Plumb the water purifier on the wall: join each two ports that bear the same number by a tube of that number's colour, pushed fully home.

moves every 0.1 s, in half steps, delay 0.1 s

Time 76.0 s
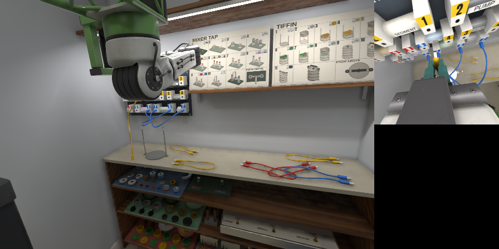C515 R439513520522575562592505461014e504477456

R563574524486496497500e539540485
R540560534e515530497
R525536529
R511516518500500500500
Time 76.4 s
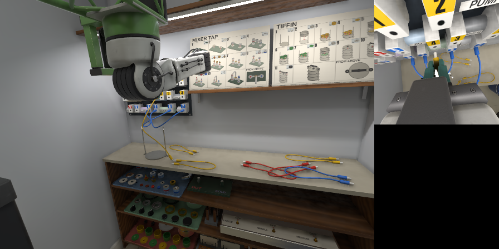C515 R451527525521580557594501465014e515485452

hold
hold
hold
hold
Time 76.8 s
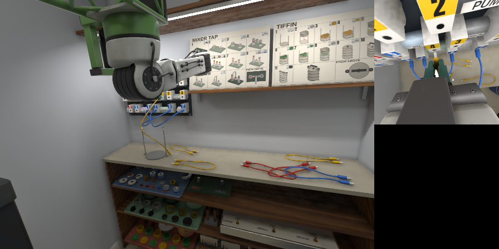C515 R452528526521580556593501464014e515486452

hold
hold
hold
hold
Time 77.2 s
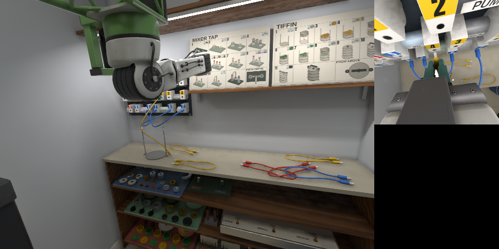C515 R452528526521580556593501464014e515486452

R498498500
hold
hold
hold
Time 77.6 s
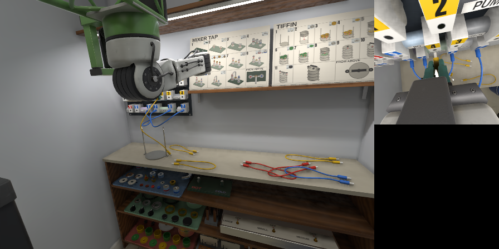C515 R452527526521580556593501464014e515486452

R501498504
R504496509
R506496513
R507498516
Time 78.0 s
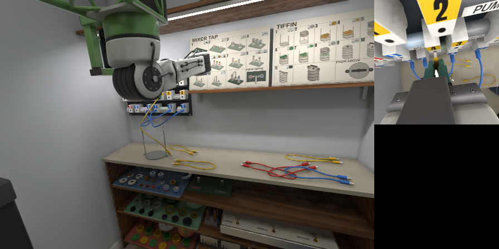C515 R452527528521580556593501464014e515486452

R507500518
R508500520
R512498523500500500500
R516498525500500500500
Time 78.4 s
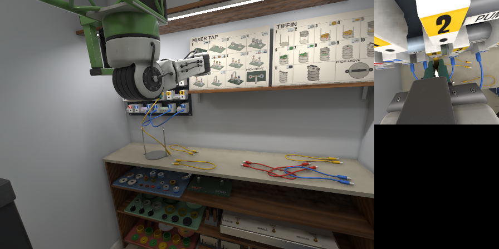C515 R453527530521581555593500465014e514486453

R519498528502500500500
R519500528
R518498526504502499500
R516498523
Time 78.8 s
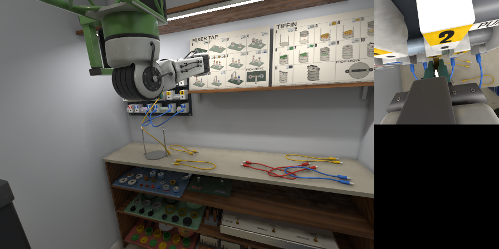C515 R454527531519583552594500465014e514486453

R509500516511502496500e502498498
R502500509513502496500e502498498
R501500506
hold
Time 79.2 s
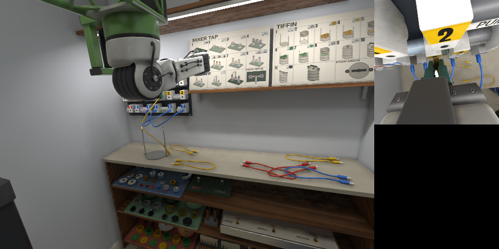C515 R454527531520581554593500464014e514486453

hold
R500500500500500500500
hold
hold
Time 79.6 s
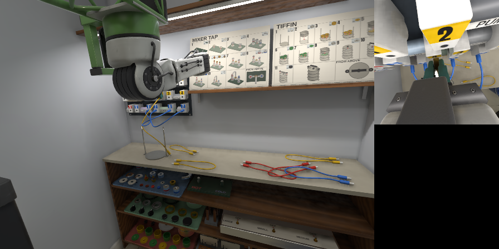C515 R454527531521581555593500464014e514486453

hold
hold
hold
hold
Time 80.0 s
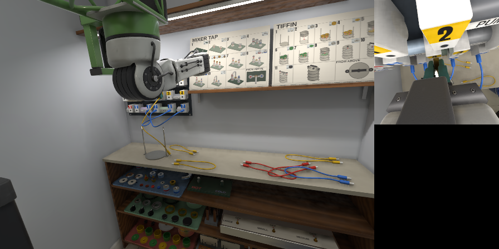C515 R454527531521581555593500464014e514486453

hold
R498500500500500500510
R498500500500500500507
hold
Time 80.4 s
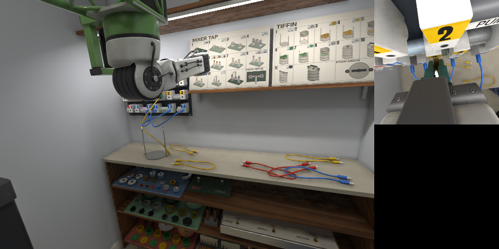C515 R454527531521581555593500464014e514486453

hold
hold
hold
R503494494500500500512
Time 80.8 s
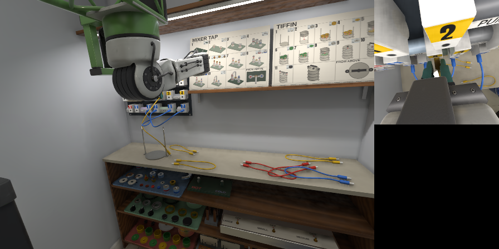C515 R453527531521581555593500464021e513486453

R505474474502504502500
R514460450499508508500
R540470428496518522500e560492454
R571492416494530531500
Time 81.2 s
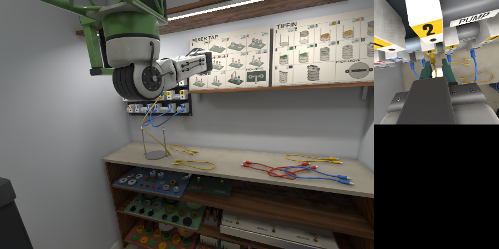C515 R456522524519582554592504460033e516484451

R583522414495536540500
R582550420494538544500e592570412
R578572429493540546500
R569584436493542548500
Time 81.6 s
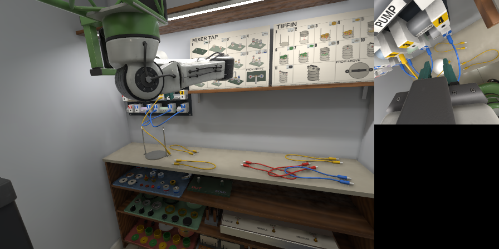C515 R473528507507588546574527438033e536492435

R560596442493540550500
R550602448495540548500e536624393
R539608456495538548500e516626393
R525614462495536548500e497630396
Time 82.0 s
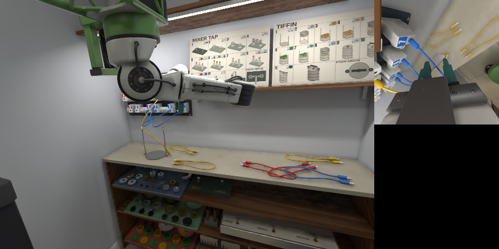C515 R486549496488590543539544419033e548517413

R516620470495536548500e476632402
R506622479493534548500e460628411
R492622488493532546500e445618425
R478620498494530544500e434608441
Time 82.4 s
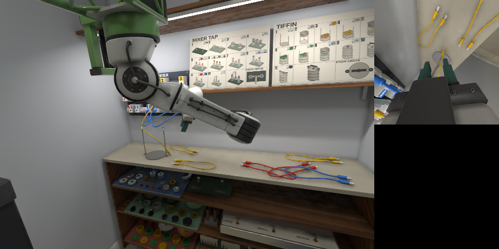C515 R488575490468584544500546411033e544545392

R464616507495526540500e426596460
R452612517494524533500e424582480
R442596528495518526500e430566503
R439576533496512520500e440550517
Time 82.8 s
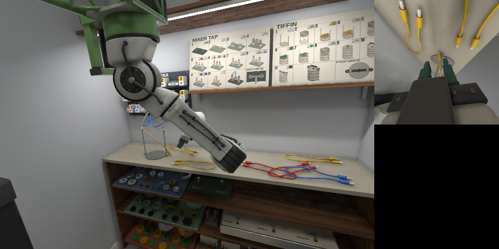C515 R480599493454575547471538412033e529566382

R448550529498508510500e457532522
R463528522499504504500
R482510511
R495502503
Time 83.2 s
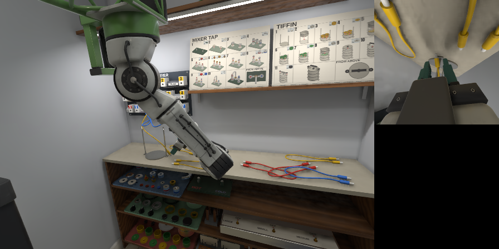C515 R470609498451573548464534413033e519574386

hold
hold
hold
hold
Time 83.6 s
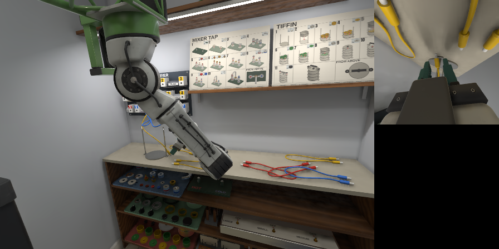C515 R470609498451573549464534413033e519574387

hold
R486504510499500504500
R474510520500500508500
R467514522500498508500
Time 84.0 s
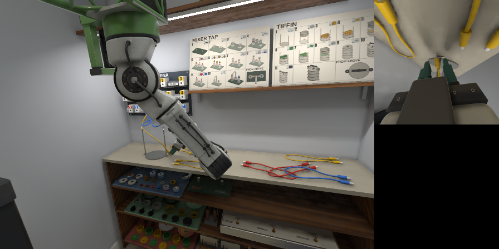C515 R467610500449571548463533413033e517575389

R468514518499498506500
R475510516499500504500
R484506511
R493502505
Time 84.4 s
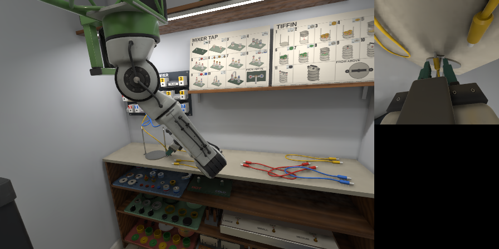C515 R462612503446570548463531413033e515576392

hold
hold
R500500500500500500467
hold
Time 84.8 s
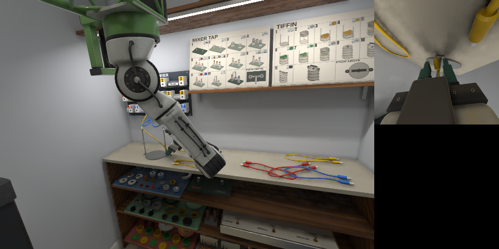C515 R461613504447570548463531413033e514576393

hold
hold
hold
hold
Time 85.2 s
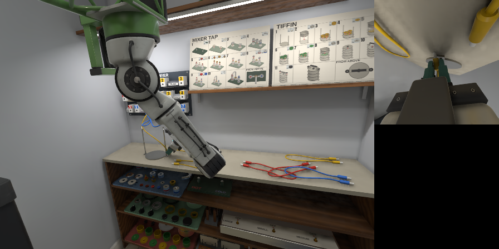C515 R461613504446570548463531413015e514576393

hold
hold
R513482476510494502500e515498466
R522462447520484502500e531492435
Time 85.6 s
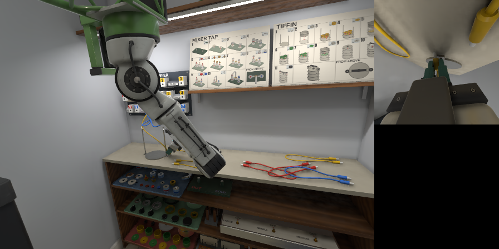C515 R461613503446569548463532413014e514576393

R517442420523466498500e554472429
R500430404520450492500e573448447
R486418402509442483500e585428483
R475408408499440475500e585414524
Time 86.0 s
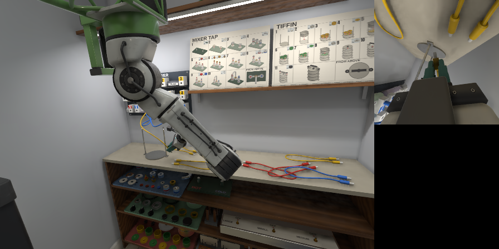C515 R464600486436564543488546412014e524571380

R468398421491442470500e582402564
R468392431488446465500e572388595
R472388446489448461500e557374619
R479382459489450459500e536358635
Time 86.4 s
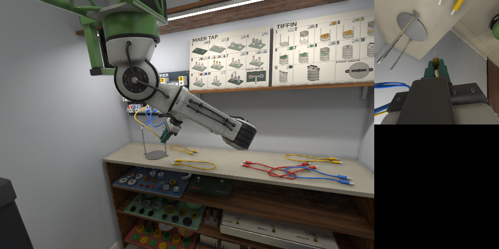C515 R458578470442580514534539414014e541551391

R490380480492454456500e514346639
R502378502497456453500e491334637
R518386534503458452500
R535398564509460451500
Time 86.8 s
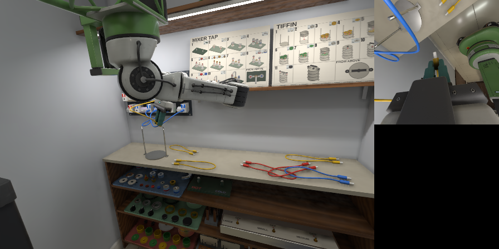C515 R458551470475597496573516434014e543511424

R553418587514464450500
R565434600519468451500e461380546
R574446605522470449500e464384528
R580450607524472448500e464394518
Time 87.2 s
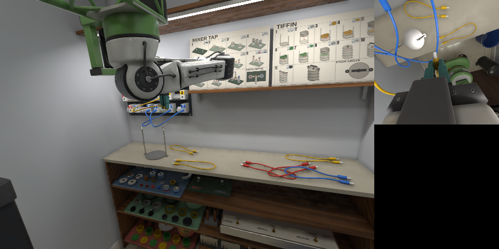C515 R471535490511599507589493455014e534486436

R578456602523476451500e466410510
R574462591520480457500e472438507
R556480572516486470500e484476507
R533498549509492485500e492500509
